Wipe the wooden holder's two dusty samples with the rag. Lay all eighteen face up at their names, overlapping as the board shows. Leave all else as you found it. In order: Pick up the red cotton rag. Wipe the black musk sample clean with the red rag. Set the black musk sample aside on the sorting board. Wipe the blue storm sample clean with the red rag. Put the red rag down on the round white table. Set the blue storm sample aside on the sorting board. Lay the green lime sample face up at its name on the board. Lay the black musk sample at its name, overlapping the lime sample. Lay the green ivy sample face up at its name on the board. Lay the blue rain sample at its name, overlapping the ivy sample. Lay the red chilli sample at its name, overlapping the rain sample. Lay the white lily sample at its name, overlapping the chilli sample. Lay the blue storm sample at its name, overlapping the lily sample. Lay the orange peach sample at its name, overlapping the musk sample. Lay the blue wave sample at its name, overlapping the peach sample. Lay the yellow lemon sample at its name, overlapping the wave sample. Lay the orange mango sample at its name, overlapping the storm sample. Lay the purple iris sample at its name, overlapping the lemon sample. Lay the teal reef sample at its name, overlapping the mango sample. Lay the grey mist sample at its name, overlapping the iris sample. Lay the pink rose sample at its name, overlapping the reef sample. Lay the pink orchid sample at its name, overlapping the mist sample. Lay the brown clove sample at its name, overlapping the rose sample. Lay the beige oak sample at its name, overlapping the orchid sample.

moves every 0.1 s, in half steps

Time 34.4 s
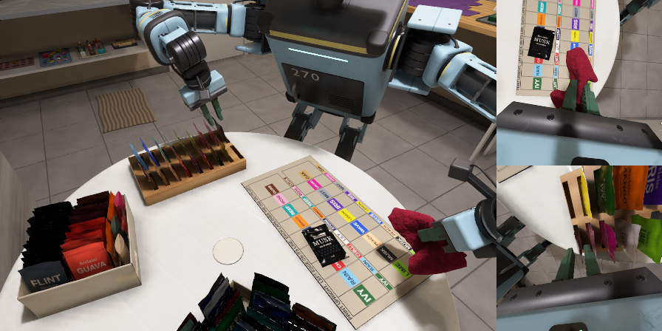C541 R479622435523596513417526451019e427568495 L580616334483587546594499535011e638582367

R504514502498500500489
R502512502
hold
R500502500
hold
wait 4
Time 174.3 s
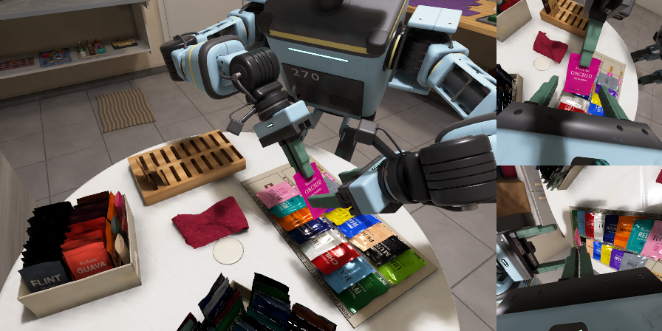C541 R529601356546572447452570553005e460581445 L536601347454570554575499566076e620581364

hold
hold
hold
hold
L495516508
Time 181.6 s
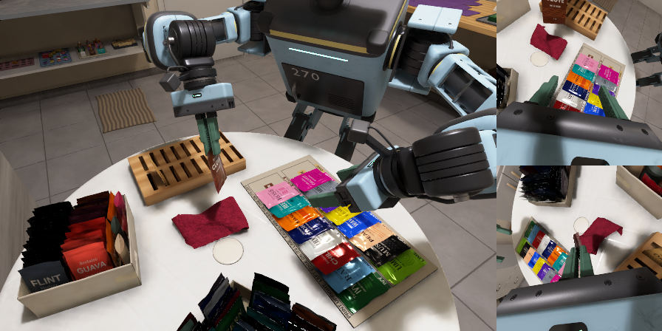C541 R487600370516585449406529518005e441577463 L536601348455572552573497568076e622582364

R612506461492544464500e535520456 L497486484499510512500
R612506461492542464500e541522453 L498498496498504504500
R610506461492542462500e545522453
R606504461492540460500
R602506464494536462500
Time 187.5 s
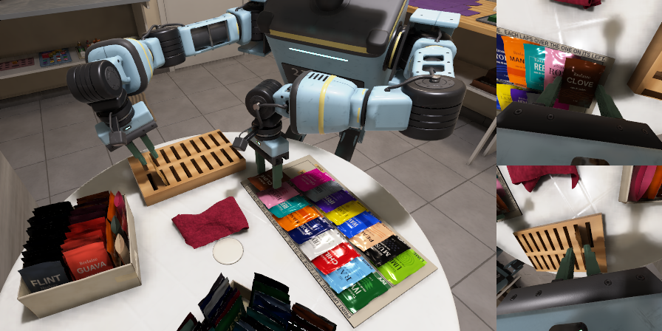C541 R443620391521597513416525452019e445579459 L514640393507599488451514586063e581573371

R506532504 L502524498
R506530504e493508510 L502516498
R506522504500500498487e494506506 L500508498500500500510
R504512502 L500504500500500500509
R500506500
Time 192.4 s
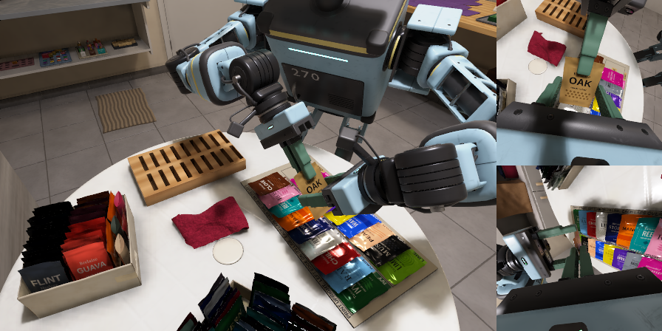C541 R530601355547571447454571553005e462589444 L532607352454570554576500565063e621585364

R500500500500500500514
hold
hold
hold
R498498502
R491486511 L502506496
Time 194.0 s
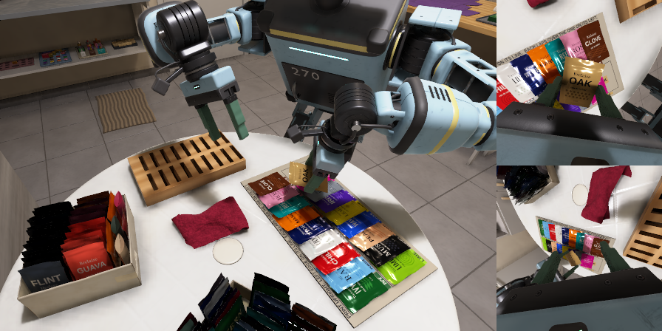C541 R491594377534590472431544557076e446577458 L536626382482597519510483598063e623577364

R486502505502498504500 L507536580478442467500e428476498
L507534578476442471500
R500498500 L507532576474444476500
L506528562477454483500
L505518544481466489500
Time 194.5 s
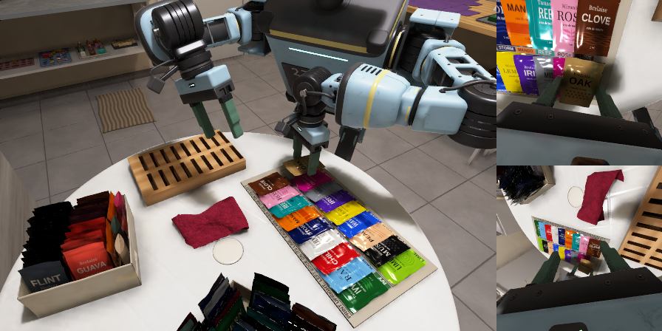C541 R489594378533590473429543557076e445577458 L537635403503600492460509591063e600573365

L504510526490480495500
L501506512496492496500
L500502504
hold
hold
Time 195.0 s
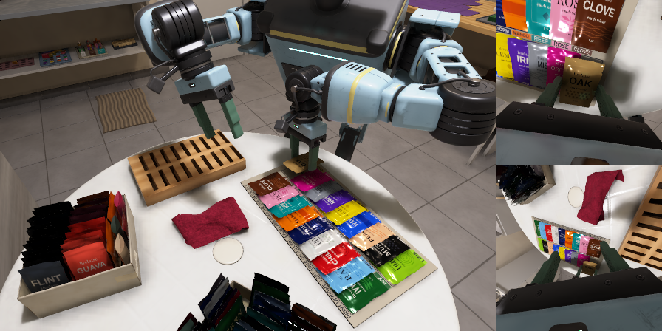C541 R489594378533590473430543557076e445577458 L538637406507599487452515586063e594573367

hold
hold
L498510500502498502500
L498522500
L498526498
L500524498
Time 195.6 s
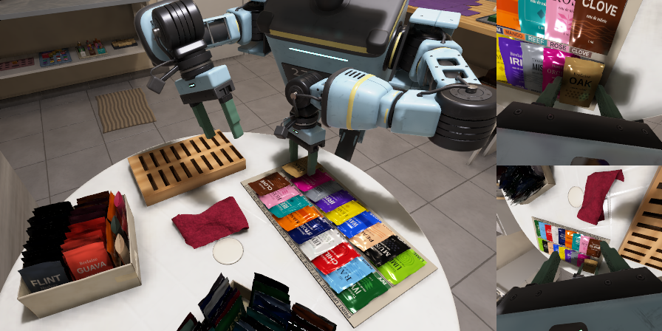C541 R489594378533590473430543557076e445577458 L537640406507599488451513586063e595575366

L502518498
L502510498500500500510
L500504500500500500509
hold
hold
L500498500
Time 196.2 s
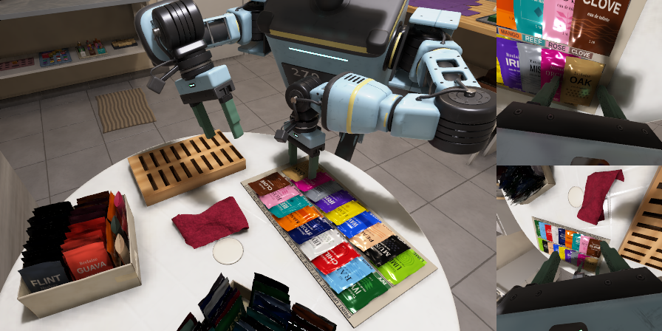C541 R489594378533590473430543557076e445577458 L538643406507599488451513586072e595577366

L500484498
L503464490
L512440469502500502500e540458494
L519420449506500504500
L526412434508500504500
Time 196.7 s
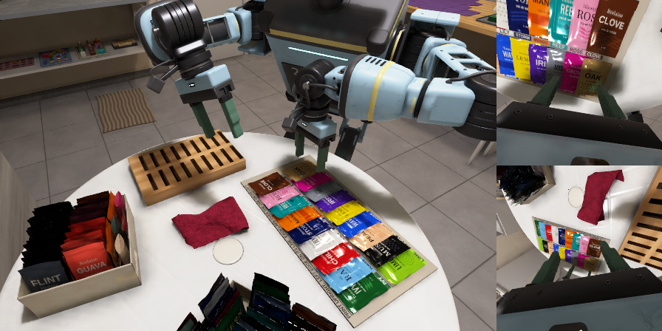C541 R489594378533590473430543557076e445577458 L541628398505599491451510587072e603569365

L528412428508500504500
L528412426508500504500
L528414428506500504500
L526420434506500504500
L523430443506500504500
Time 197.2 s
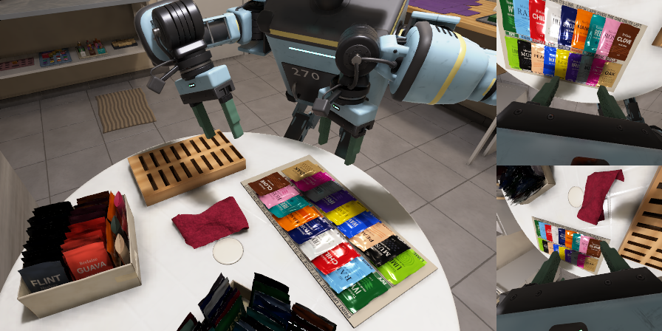C541 R489594378533590473430543557076e445577458 L548605379501600498451502587072e622562366

L517446455504500502500e528482506
L512462467502500502500e512484505
L505478482e506488504
L502490492e502494502
hold
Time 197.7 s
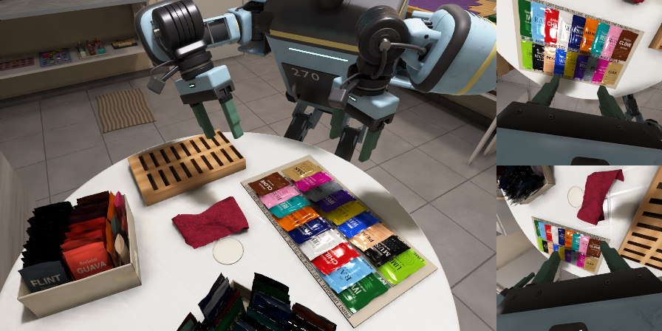C541 R489594378533590473430543557076e445577458 L551597372500600500451500587072e626559367

hold
hold
hold
hold
hold
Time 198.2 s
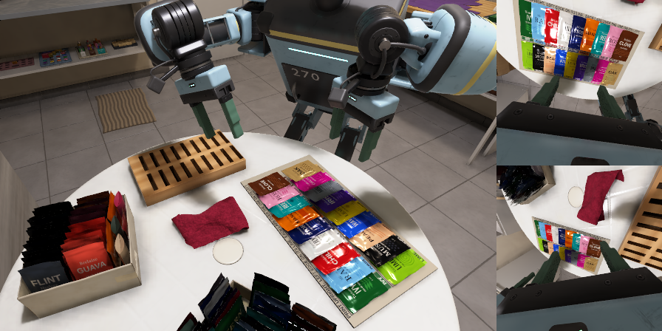C541 R489594378533590473430543557076e445577458 L551597372500600500451500587072e626559367

hold
hold
hold
hold
hold
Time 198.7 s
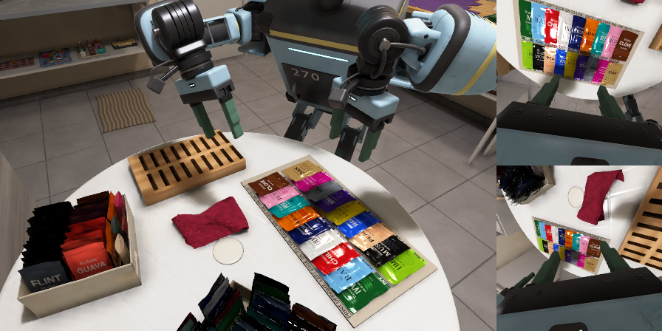C541 R489594378533590473430543557076e445577458 L551597372500600500451500587072e626559367

done
